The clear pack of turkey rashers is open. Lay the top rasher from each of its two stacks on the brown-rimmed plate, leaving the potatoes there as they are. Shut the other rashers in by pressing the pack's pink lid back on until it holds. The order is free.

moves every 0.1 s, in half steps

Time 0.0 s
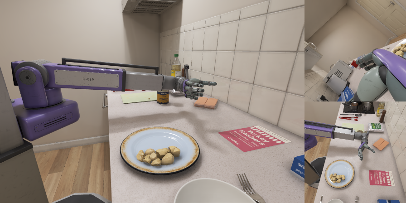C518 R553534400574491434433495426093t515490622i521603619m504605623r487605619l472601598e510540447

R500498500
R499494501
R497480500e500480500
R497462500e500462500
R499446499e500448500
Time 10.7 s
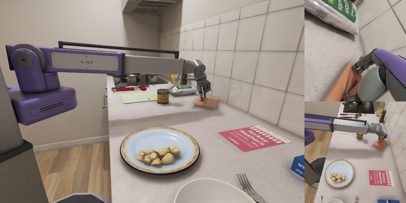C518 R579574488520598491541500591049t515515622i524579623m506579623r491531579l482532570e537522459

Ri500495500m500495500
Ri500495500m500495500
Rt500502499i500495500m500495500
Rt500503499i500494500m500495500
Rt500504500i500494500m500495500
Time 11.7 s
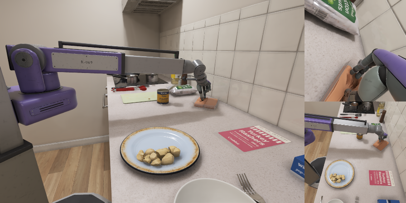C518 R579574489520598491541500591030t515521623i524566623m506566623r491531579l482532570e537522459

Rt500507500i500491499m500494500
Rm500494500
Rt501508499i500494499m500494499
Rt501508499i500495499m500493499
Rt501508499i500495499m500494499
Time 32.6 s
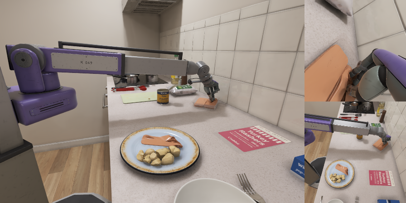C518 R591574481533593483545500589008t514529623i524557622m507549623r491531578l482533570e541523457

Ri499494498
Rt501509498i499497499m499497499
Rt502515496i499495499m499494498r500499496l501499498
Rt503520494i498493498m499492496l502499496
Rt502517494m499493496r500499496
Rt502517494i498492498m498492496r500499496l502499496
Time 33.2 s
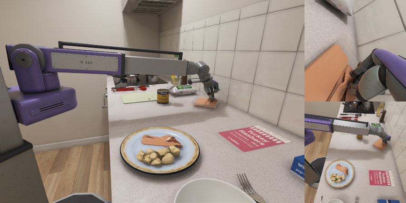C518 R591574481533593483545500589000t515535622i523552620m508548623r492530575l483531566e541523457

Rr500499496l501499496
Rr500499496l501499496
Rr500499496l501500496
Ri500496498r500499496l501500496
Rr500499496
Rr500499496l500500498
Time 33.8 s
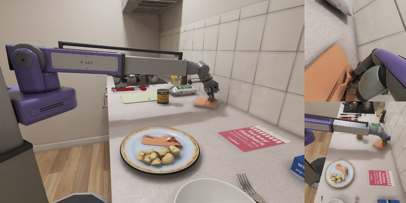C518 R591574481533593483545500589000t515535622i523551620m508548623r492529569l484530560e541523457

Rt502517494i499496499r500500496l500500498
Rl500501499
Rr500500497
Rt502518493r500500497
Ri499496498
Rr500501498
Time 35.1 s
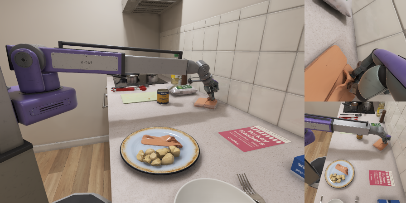C518 R591572481533593483545500589000t515536622i523550619m508548624r492529564l483531557e541522457

R500436500
R497416500
R496402498
R493384495500502500500
R487380485500506503500
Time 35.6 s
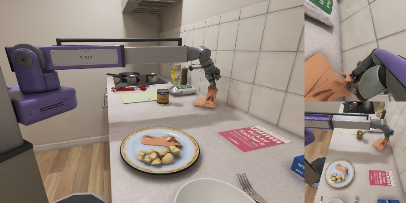C518 R591551481533593483546500589000t515536622i523550619m508548624r492529564l483531557e540504457

R459414456502516509500
R431458425502524514500
R412490407503530519500
R407500403503532519500m497491495
R408502402503532519500
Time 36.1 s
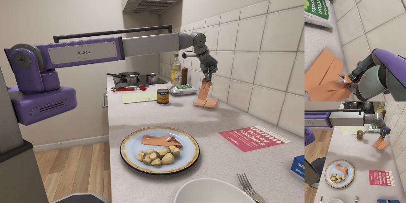C518 R575540464519596480562504578000t515537622i523550619m506548624r492529564l483531557e527492445

R408504402503532519500
R408504402503534521500
R408504402503534521500
R408502402502534520500
R410504401502532520500
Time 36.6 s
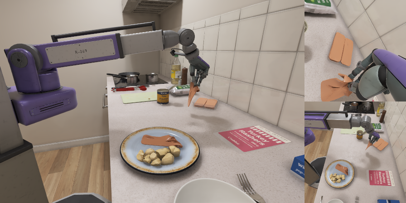C518 R552541440498598481580513559000t515539622i524551620m503547623r492529564l483531557e509491428

R407504401502532520500
R408506402503534521500
R408504402503534521500
R409504399503534521500
R410504401502532520500
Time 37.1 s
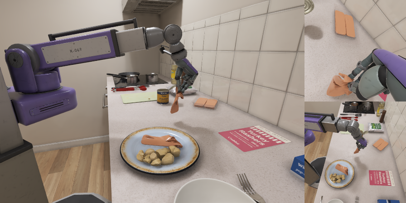C518 R530542416477597488590526535000t515539622i524551620m503547623r492529564l483531557e492490410

R407506401502534520500
R408506402502534520500
R410506404502534520500
R416504408502530520500
R424504417502528517500
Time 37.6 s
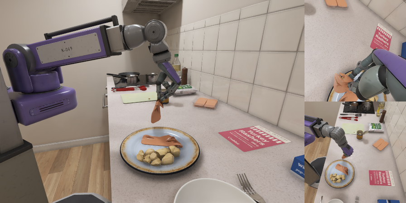C518 R507544392461592499591539510000t515539621i524551620m503547623r492529564l483531557e478491392

R435504429500524516500
R446504441501520513500
R457502455501514510500
R469502468499510508500
R483500483500506506500
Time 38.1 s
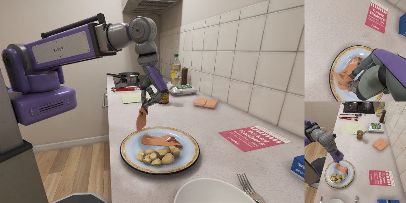C518 R494544378453588507588548496000t515539621i524551620m503547623r492529564l483531557e470491381

hold
hold
hold
hold
hold
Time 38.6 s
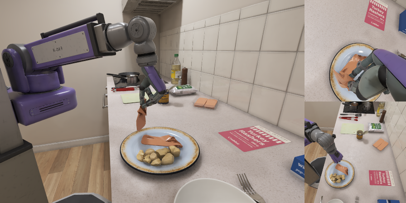C518 R493544377452587508587549495000t515539621i524551620m503547623r492529564l483531557e470491380

R500500503
hold
hold
hold
hold
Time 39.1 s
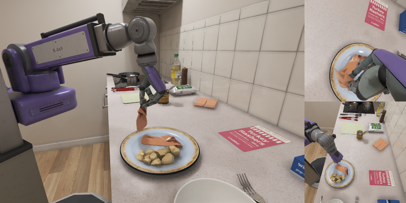C518 R493544378452587508587549495000t515539621i524551620m503547623r492529564l483531557e470491380

hold
hold
hold
hold
hold
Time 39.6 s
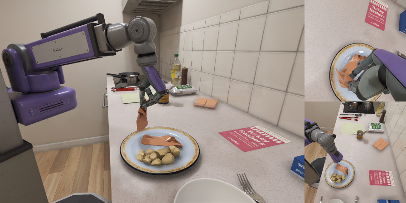C518 R493544378452587508587549495000t515539621i524551620m503547623r492529564l483531557e470491380

hold
hold
hold
hold
hold
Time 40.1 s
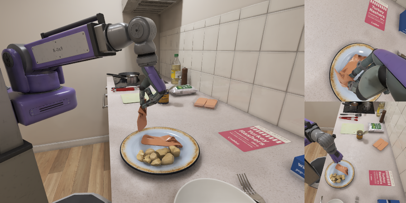C518 R493544378452587508587549495000t515539621i524551620m503547623r492529564l483531557e470491380

hold
hold
hold
hold
hold
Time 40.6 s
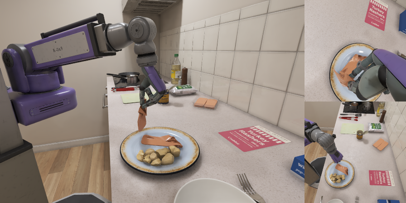C518 R493544378452587508587549495000t515539621i524551620m503547623r492529564l483531557e470491380

R504518499
R510538496
R519554494499500499500
R527558492
R540558494500500494500
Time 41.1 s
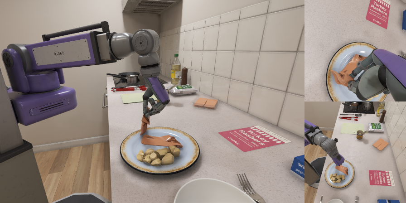C518 R496552377452587508587549495000t515539621i524551620m503547623r492529564l483531557e473499379

R549552495501500492500
R554546498498500491500
R557542498498500491500
R560540498
R557534498
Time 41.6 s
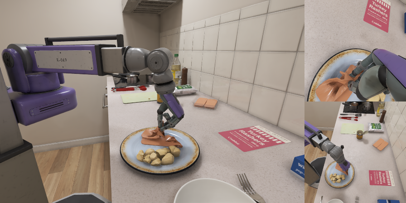C518 R509565375456590507590544495000t515539621i524551620m503547623r492529564l483531557e483508378

R546526497
R531516499
R514508501
R504502502
hold
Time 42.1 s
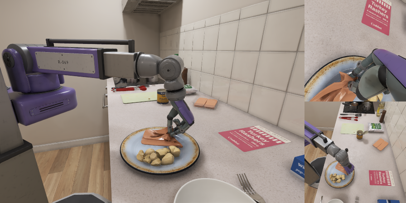C518 R518570375457590507590544495000t515539621i524551620m503547623r492529564l483531557e490512377

hold
Rt501510496i499499500m502495497r499500500l501500502
Rt500494500i501514503m503510501r499500503l500500502
Rt500475501i501529503m502531501r499501509l500499509
Rt499468501i501531502m502535500r500501507l499501512
Rt499474501i499522500
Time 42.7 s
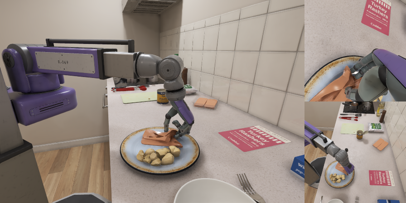C518 R518570375457590507590543495042t515519623i525577623m506574625r492530572l482531564e490512377

Rt500489499m501514498r500501503
Rt500497499i499506499m500506499r499501503
Ri500506499r499501503l501501502
R500498500i500507500r500501503
hold
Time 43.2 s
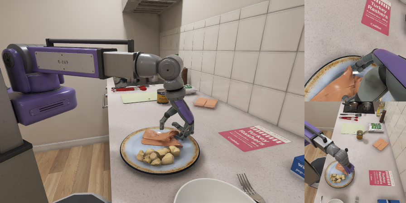C518 R517570375457590507590543495063t515508622i523585623m506587623r491531577l482532570e490512377

R501498501i500507499
R501496501l500500501
R501494501
R500490503
R500484503i500501500
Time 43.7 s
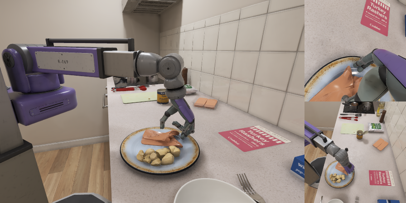C518 R518568375457590507590543495067t515508622i523591622m506587623r492532579l482532571e490511377

R501474501i500497500
R503462500
R503448500i500497500
R522450507496496496500
R557464516487492488500
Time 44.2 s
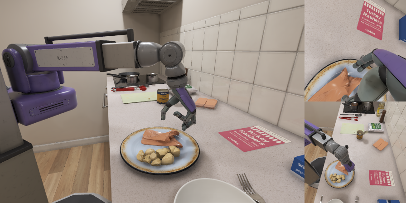C518 R519559375458591506590542495065t515508622i523588623m506588623r492532579l482532571e491503377

R595488526478486482500
R621504532472480477500
R637514534468478472500
R641518536466476471500
R641520536468476470500
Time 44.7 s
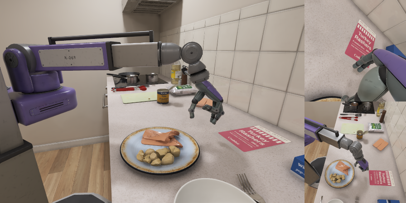C518 R549560381476595480597525502065t515508622i523588623m506588623r492532579l482532571e509505391

R641520536467476468500
R628518534469478471500
R614516530473480473500
R589512523479484479500
R568510517484488482500
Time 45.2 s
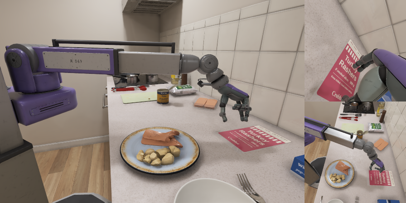C518 R580564388502590456599506516065t515508622i523588623m506588623r492532579l482532571e527514404

R542506511489492488500
R518502505
hold
hold
hold
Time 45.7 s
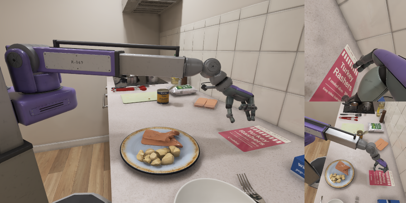C518 R586565389508587452598502519065t515508622i523588623m506588623r492532579l482532571e530517406

hold
hold
R499498499
hold
R497498500
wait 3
Rt500495501i500507499m500503500r500500501
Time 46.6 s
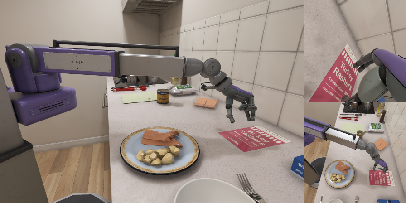C518 R586565389508587452598502519065t515507622i523588623m506588623r492532579l482532571e530517406

Rt499480500i499521494m500515497r498507513l500502506
Rt498467493i498531486m499528491r494539535l494520526
Rt500465485i498533480m498534485r494574531l487557529
Rt501475483i498519485m498528484r496589504l488580505
Rt501489490i500511489r501563487l491566484
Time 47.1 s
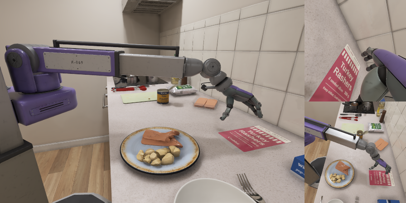C518 R586565389508587452598502519093t515467610i521626604m505625609r485602615l470587603e530517406

Rt500496495i500505495m499508494l496536476
Rt500499498r502509493l500513486
R500502500m500501499l502506492
R499522499r500501499
R499544496
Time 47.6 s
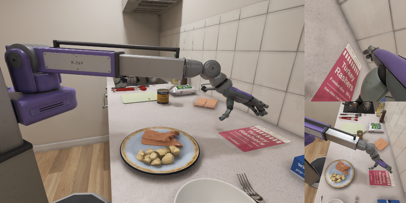C518 R586566389508587452598502519093t515463605i521631599m504632603r487633599l468624577e530518406

R500560494500502500500
R502562496
R501552499
R500536500
R497522500
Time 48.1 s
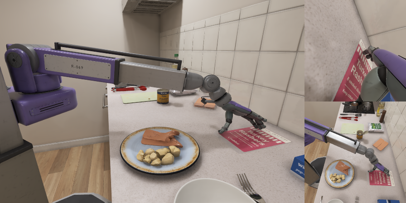C518 R586580388507588452598502518093t515463605i521631599m504632603r487633599l468624576e531530405

R497512500
R499508501
R499504501
hold
Ri501499500
Rt502500500
Ri501499501
hold
R499504501
R499506501t503500500i502499501
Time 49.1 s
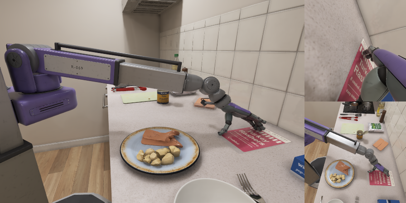C518 R586582388507588452598502518093t514463605i520631598m504632603r487633599l468624576e531532405

R497506503500502497500
R494506508501506499500
R489506515503510500500i502498502
R484506522503514500500t506500500
R480504526503520500500i503498502
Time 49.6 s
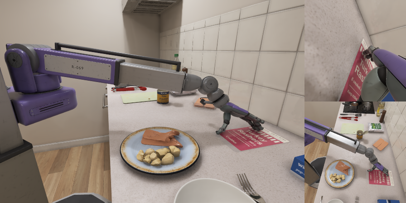C518 R585582390505588453599501513093t512463605i520631598m504632603r487633599l468624576e530532408

R475504532504524499500t508499500
R472504538504528499500i503497502
R468506542504532499500t508499500
R466506543506534500500t509499500
R465506545506536498500i502497503
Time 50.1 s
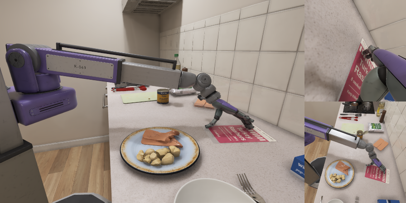C518 R578582398495590456600501492093t512463605i521631598m504632603r487633599l468624576e528531419

R465506545506536498500
R463506543504536499500t508500499
R465506542504534499500t509500499
R465508539503534497500t509500499
R462508539503536497500t509500499
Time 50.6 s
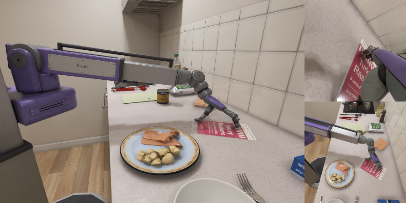C518 R569582409484592465592502462093t514463605i522631598m504632603r487633599l468624576e526530431

R461508537503536497500t509500499
R461508537503536497500
R461508534503536497500t509500499
R461508534502536496500i500496503
R458508534500538497500
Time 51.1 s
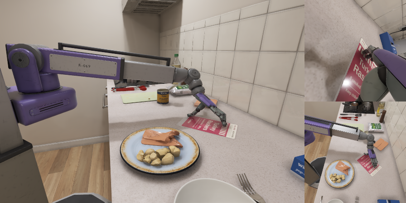C518 R560582417476594474578502437093t515463605i523631598m504632603r487633599l468624576e523530441

R457508533500536497500i499496504
R457508533500536497500
R456508528500536497500
R453508528500538497500
R450508525499538499500i499495503
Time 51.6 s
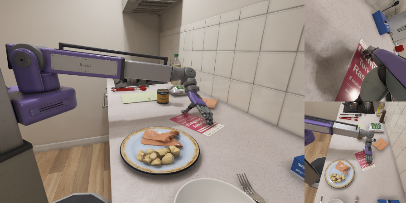C518 R549582424472595484556502417093t517463605i522631599m504632603r487633599l468624576e521529448

R449508524499536499500t506500499
R443510521499536499500
R436510519497536500500
R428508515499536501500t504501500
R423510512497536500500t503501500
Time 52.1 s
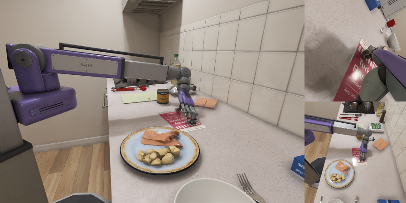C518 R536582429470595494529503404093t519462604i521631599m504632603r487633599l468624576e515529451

R413510507497536500500t501501500
R405510504497534503500t500501500
R398510499497532505500t499502500i499496503
R396510493497532505500t498502500
R400508489497530505500t498502500
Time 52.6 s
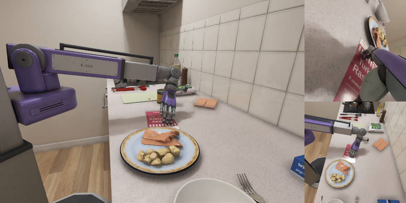C518 R514582429469595503501503400093t518462604i521630599m504632603r487633599l468624576e502528449

R409508487497526505500t499502500
R422508484497520505500t499502500m500501500
R432508483498518504500
R446508481498514504500
R457508485500512506500
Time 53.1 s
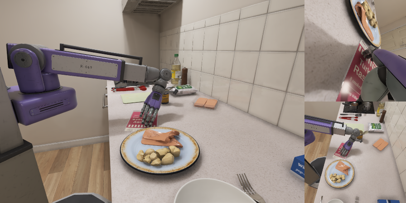C518 R496582426468594508483502401093t513463604i521630599m504633603r487633599l468624576e490529444

R471508488m500499500
Rt503501501i500496504
hold
Rt504501501i501496504
hold
R494508500
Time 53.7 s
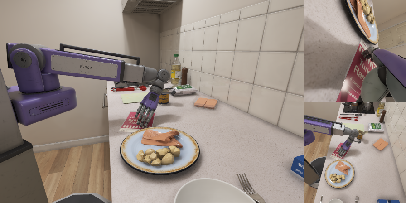C518 R493582424467594509480502402093t514463605i520631599m504632603r487633599l468624576e488529442

R482506500497502497500
R466506498498504494500t504502501
R453506489498510494500i501496503
R448506474497516497500
R449506451498520504500t501502501i502497502
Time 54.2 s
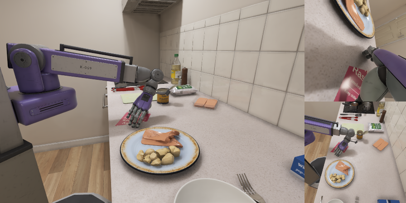C518 R484582421472595511473503404093t516462605i522630600m504632603r487633599l468624576e480528439

R455506433501522510500t501502501
R458506419503520513500t501502501i501497502
R461506417503516513500
R462506421503512513500i501497502
R466506428503508513500t502502501
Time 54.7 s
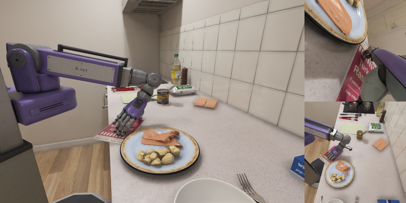C518 R475582403465592518459502409093t515463605i521630599m504632603r487633599l468624576e476528421

R470506439502504511500
R475504450502502509500
R480504462501502507500
R486504472
R491504484t503502501i502498502
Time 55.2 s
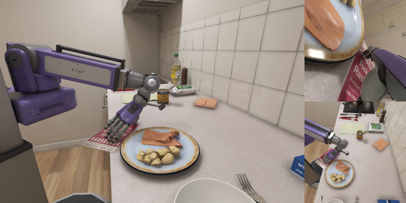C518 R470582393460589520458502409093t514463605i521630599m504632603r487633599l468624576e474529411

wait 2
Rt504502501i502498502
hold
R500502500
R500498500i502498502
R501490499
R502482496t504502501i502499501
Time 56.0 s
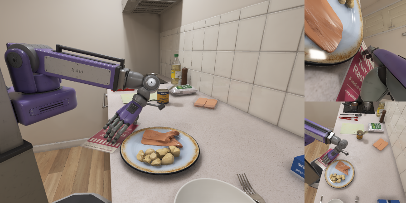C518 R470581392460589520458501409093t516464606i522629600m504632603r487633599l468624576e474529410

R511476488497498500500i500501500
R524470476493494495500t499498498i499502498
R538464464491488492500t498497498i498501498
R548458458492484491500t498497498i499501499
R549456459494480490500
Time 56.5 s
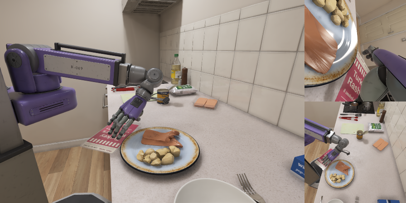C518 R477573385462592513464499407093t516463605i521630599m504632603r487633599l468624576e478522408

R542462466498476491500
R528468475499476493500
R515478487500480494500
R505486493499486496500
hold
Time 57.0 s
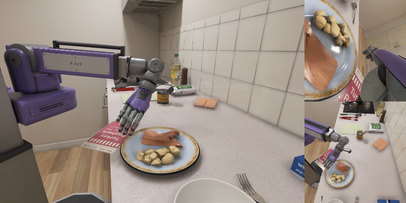C518 R483566379466594507480500402093t515463605i522631599m504632603r487633599l468624576e478516406

R500498500
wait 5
R501500501
hold
hold
hold
hold
Rt500502503i500496504m500499502r500499501
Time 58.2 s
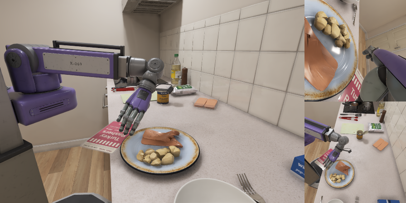C518 R484566379466594506481499402093t515463605i521631599m504632603r487633599l468624576e478516407

Rt501509510i501493509m501493508r500480512l500494508
Rt500519515i502482516m502485514r500438514l503466525
Rt500523513i502479515m502478516r502416493l508432520
Rt500517507i501481510m502484511r504425466l512423491
Rm501488506l511444472
